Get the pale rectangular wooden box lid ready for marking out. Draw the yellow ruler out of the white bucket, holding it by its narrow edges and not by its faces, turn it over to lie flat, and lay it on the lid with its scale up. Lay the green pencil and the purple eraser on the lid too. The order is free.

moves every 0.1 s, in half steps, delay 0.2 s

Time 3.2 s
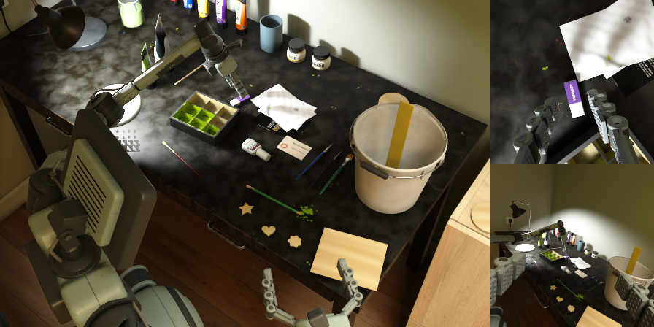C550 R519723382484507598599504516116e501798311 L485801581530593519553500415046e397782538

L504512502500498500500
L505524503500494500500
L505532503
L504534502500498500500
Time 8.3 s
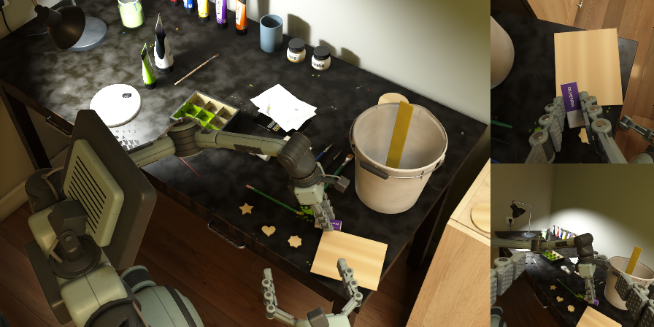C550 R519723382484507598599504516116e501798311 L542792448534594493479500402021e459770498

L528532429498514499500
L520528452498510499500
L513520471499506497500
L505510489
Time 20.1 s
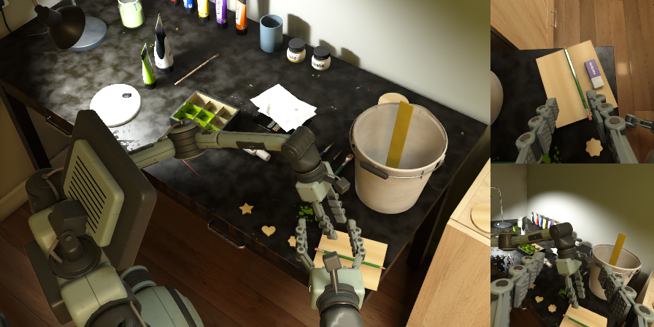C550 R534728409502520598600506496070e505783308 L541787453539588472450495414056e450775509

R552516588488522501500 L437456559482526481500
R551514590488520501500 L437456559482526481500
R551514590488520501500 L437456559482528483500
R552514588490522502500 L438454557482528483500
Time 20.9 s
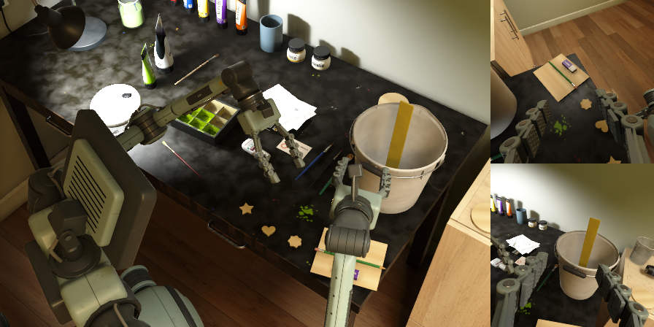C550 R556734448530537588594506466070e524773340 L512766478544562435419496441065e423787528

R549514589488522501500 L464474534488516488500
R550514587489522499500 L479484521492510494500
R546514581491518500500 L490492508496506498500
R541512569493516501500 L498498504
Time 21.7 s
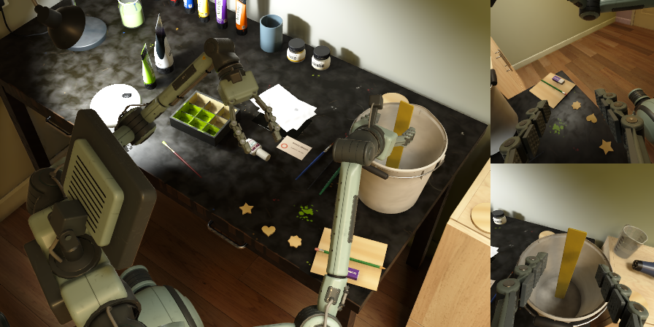C550 R575740481549550572583500444070e527762373 L502758488539550423411500455065e418788530

hold
hold
R507504510500504500480
R512508521500508500500
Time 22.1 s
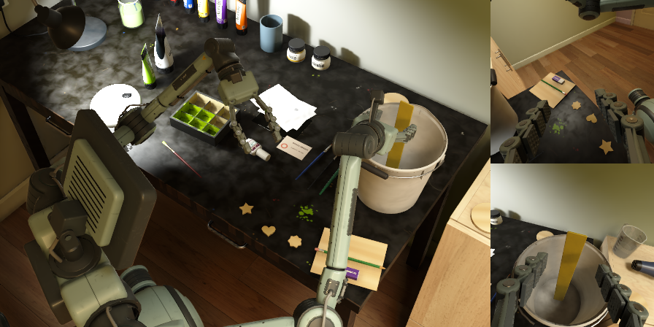C550 R575740482550550571582500443070e527761374 L502758488539550423411500455065e418788530

R518514533500510500500
R523516537500510500500
R524516535
R522514528501502498500
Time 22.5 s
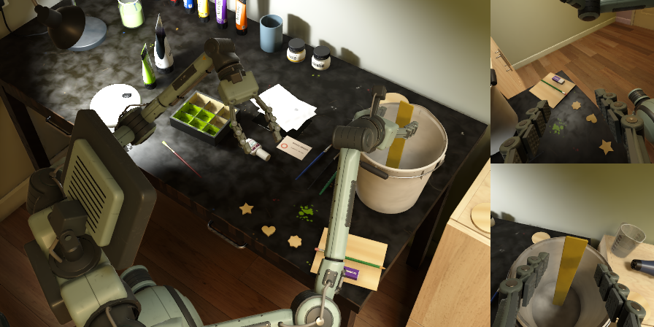C550 R579743489554551567578500437056e525760381 L502758488539550423411500455065e419788530

R518510519
R511508514
R507504510
R506502507
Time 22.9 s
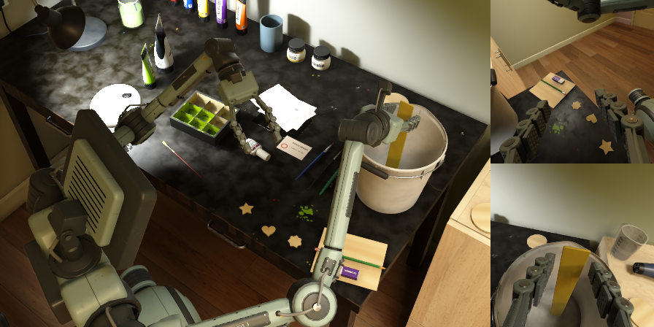C550 R583745494555550567577500437050e524760385 L502758488539550423411500455065e419788530

R504502502
hold
R500500500500500500472
R500500500
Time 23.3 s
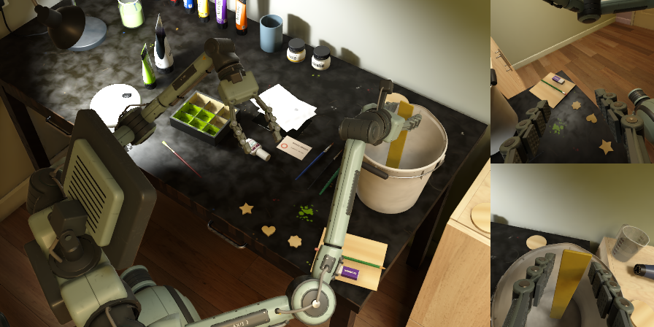C550 R584746495555550567577500437050e524760386 L502758488539550423411500455065e419788530

hold
hold
hold
hold
hold
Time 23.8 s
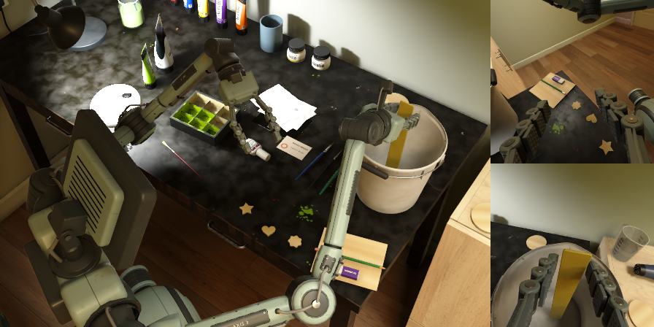C550 R584746495555550567577500437033e524760386 L502758488539550423411500455065e419788530

hold
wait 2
R500486500
R500470500
R498442495502498501500
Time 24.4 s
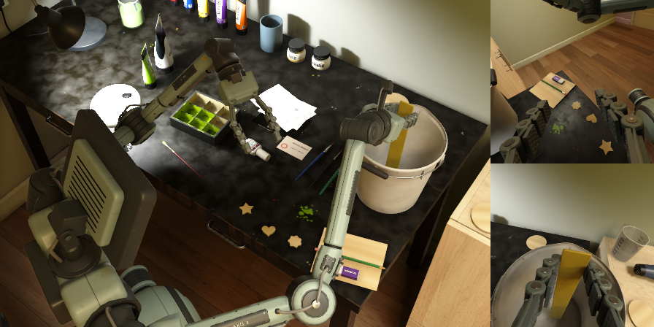C550 R584745494555550567577500437032e524759386 L502758488539550423411500455065e419788530

R498420486504494500500
R496408470510486498500
R495406454517480497500
R496412441521476497500
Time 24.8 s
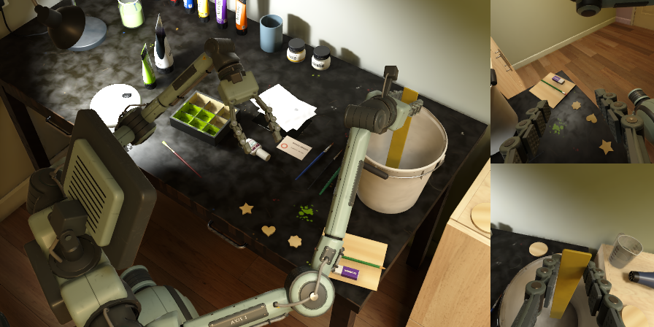C550 R583729491551547572581502441032e523752386 L502758488539550423411500455065e419788530

R494418436521472497500
R493420435523470497500
R494420436523470497500
R495420434521470497500
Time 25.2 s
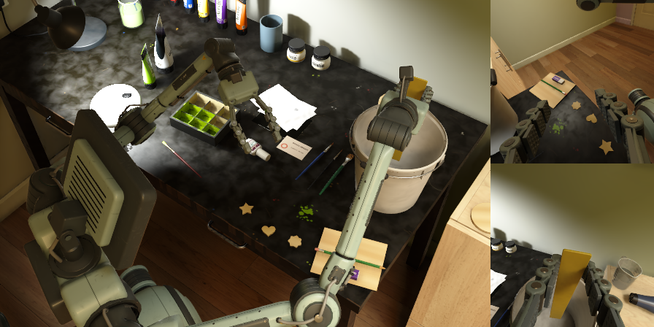C550 R582712479538535586590508457032e525751378 L502758488539550423411500455065e418788530

R493420435521470497500
R491424434523472497500
R485436436523472497500
R472462436523472497500e505514489
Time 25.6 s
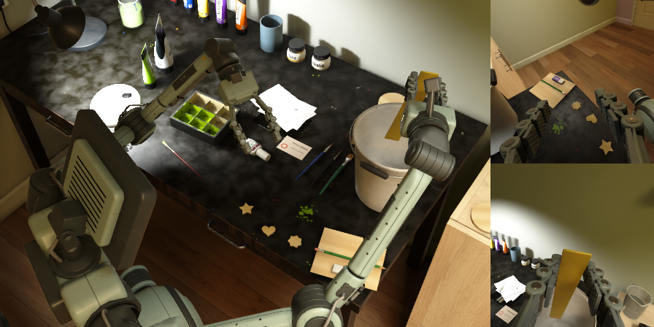C550 R580692462514517598598512484032e525746372 L502758488539550423411500455065e419788530

R460492438521472497500
R448530445521472497500
R437558451519474498500
R432574457516478499500
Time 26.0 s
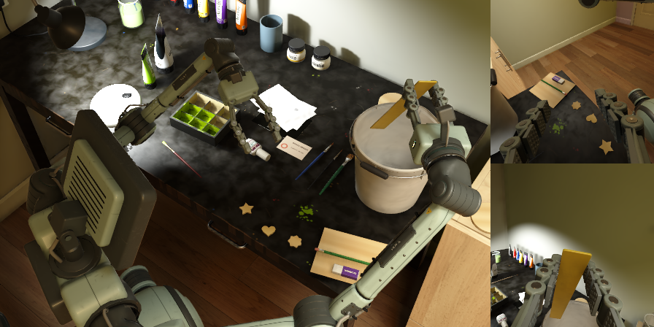C550 R572689448493499600599510507032e527756367 L502758488539550423411500455065e419788530

R430578461514478498500
R431580464512478497500
R433580465512478499500
R431580464512478499500 L507502494498500499500
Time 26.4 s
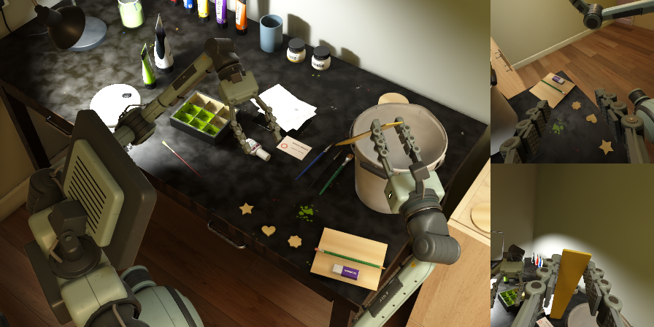C550 R559703440480488597598507521032e526776359 L502758488539550423411500455065e419788530

R431578464512478497500e463596490 L515506487496500498500
R435574468512480497500 L525510479493502497500
R444568474512482499500 L534510474491502496500
R458550481507486499500 L531508477491502496500
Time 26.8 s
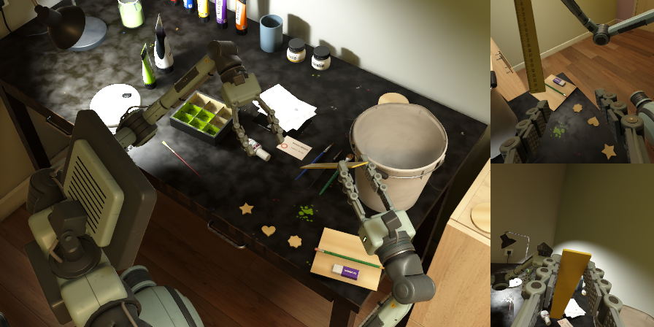C550 R543722430465478591593502537032e517803354 L505759485539547421410500456065e421790528

R473532487503490499500 L518506484
R486516498 L507502494
R496504500500498500500 L503500499
L500500500498500499500
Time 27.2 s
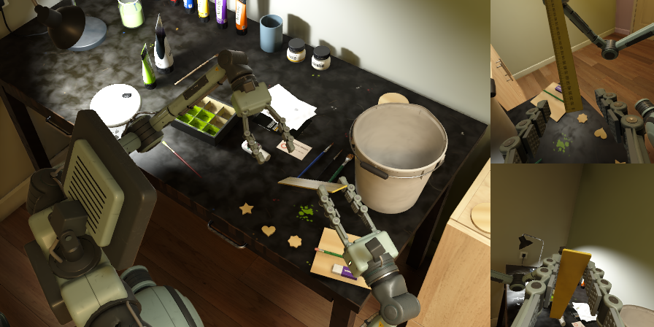C550 R537729427458474587590500543032e512811353 L510761482539543419410500457065e424792526

hold
L500500500
L501500498501500498485
L505504489
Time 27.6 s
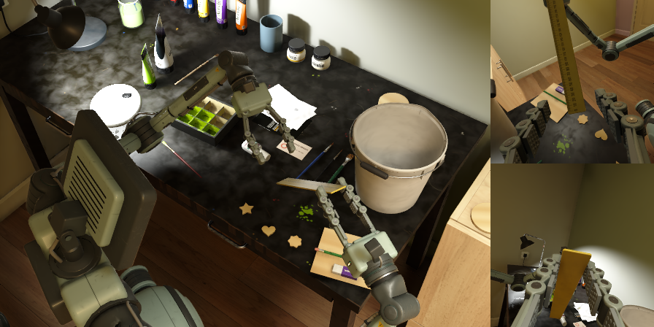C550 R536729427458474587590500544032e513811353 L510761482539542418410500457065e423793526

L510510478
L517518464500498500500
L518524456
L517522457
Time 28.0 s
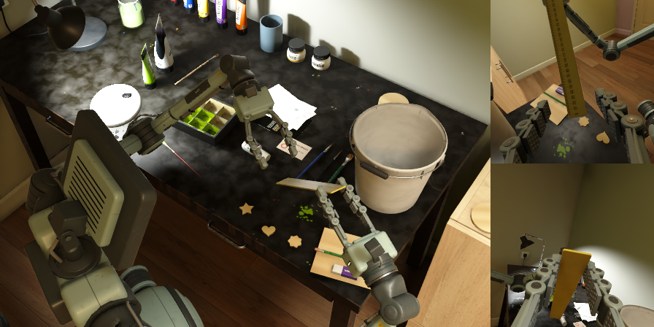C550 R536729427458474587590500544032e513811353 L512763477540542419410500456063e425794525

L516516465
L512512475
L508510482
L505506489
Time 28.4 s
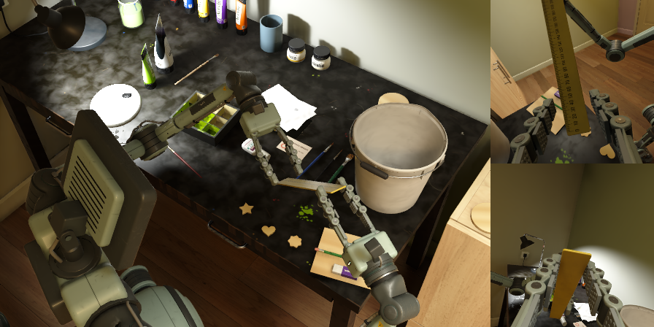C550 R536729427458474587590500544032e513811353 L516767469540542419410500456050e427797522

L503504495
L501502498
hold
L500500500500500500472
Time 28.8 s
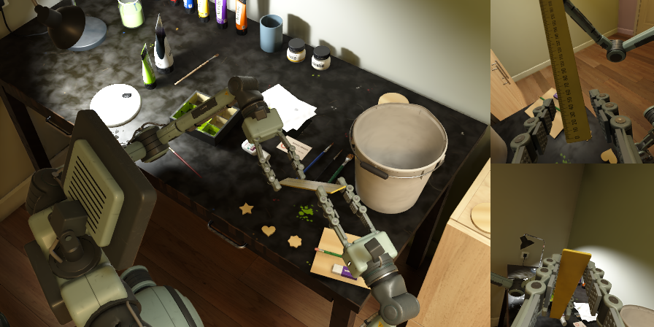C550 R536729427458474587590500544032e513811353 L517768467540542419410500456050e427797521

hold
hold
hold
hold
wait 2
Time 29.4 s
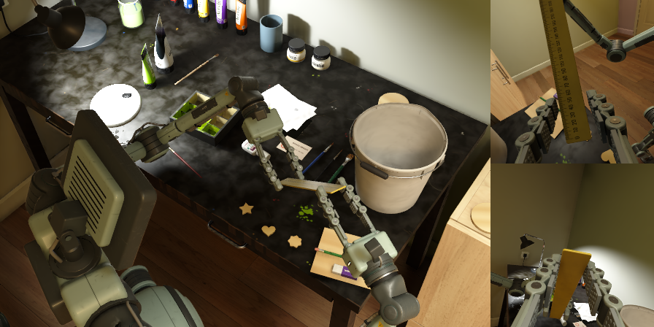C550 R536729427458474587590500544032e513811353 L517768467540542419410500456033e427797521

hold
hold
hold
R500500500500500500527
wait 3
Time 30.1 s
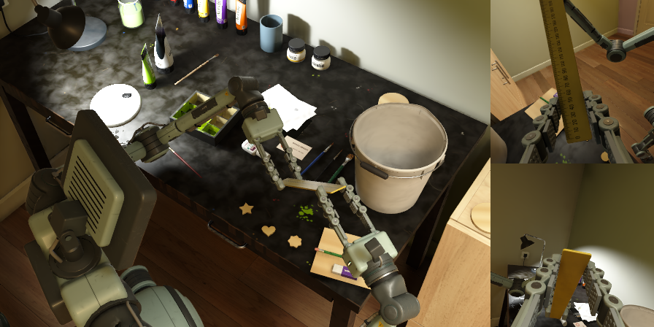C550 R536729427458474587590500544034e513811353 L517768467540542419410500456033e427797521

hold
hold
hold
hold
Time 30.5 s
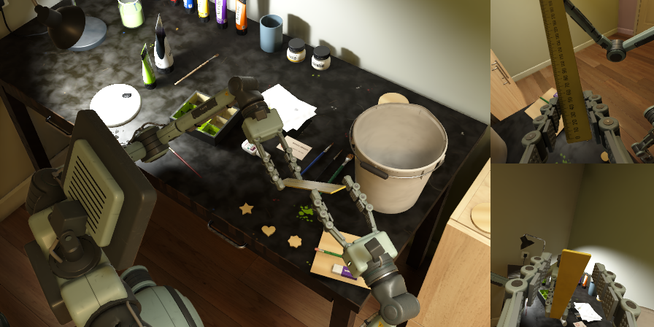C550 R536729427458474587590500544060e513811353 L517768467540542419410500456033e427797521

R503498495
R508496484
R516488465 L503502499502498501500
R526480444 L503506499504496502500
R533476427 L505514498506492507500
R540472417 L511522494510486511500
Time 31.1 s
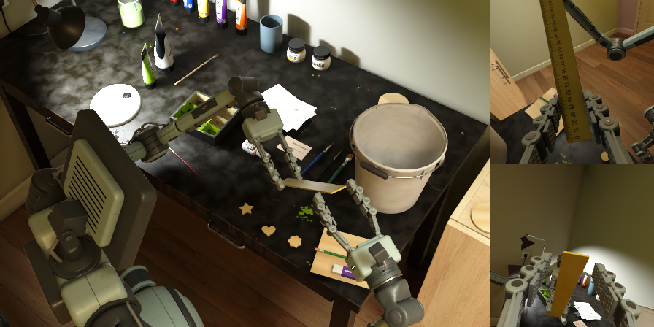C550 R539728421458474587590500544060e514808349 L517768467541543420411500455033e427797522

R541470415 L515530491513482515500
R537472420 L515534491517478516500
R528478438 L517538492518476519500e509486500
R518486460 L517536492518476519500
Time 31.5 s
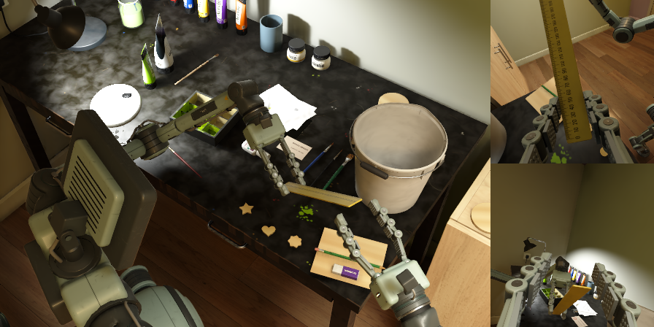C550 R548722403458474587590500544060e517799343 L519774466545554429417496445033e427794523

R509494480 L517536492516478518500
R503498493 L517538492516478518500
L515538491518476519500
L515536491518476519500
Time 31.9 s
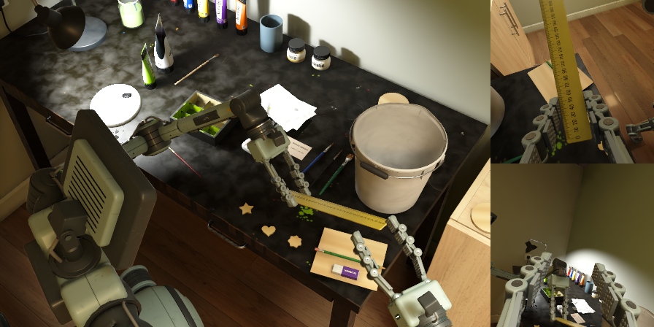C550 R552719395458474587590500544060e518795340 L523782464547569445429493430033e431790522

L517536492516478518500
L516538494516478518500
L515536491518476519500
L515536491518476519500
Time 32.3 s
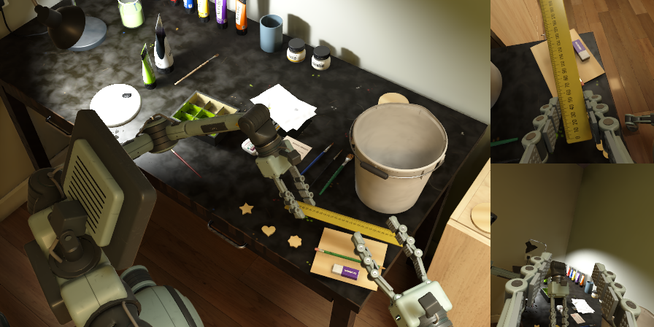C550 R552719395458474587590500544060e518795340 L527791462544582463444493418033e438786519

L515534491517478516500
L512532492515480516500
L510524493512486512500
L506516496507490508500
